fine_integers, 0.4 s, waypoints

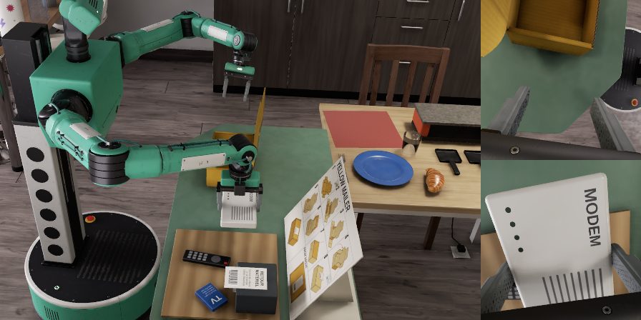R 644 -365 128, 1 -1 -100, 100 8 1, 105. L 565 214 183, -11 -41 -91, -99 -1 12, 70. Base. Camera 731 -1632 1208, -6 81 -58, 99 10 4
64357,-36527,12751,21190,23032,17,10459,56495,21427,18336,19789,-19019,2975,6969,0,0,0

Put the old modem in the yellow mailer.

58158,-23058,12453,21602,22747,61,9443,56498,21418,18331,19792,-19019,2971,6969,-2,1,-2
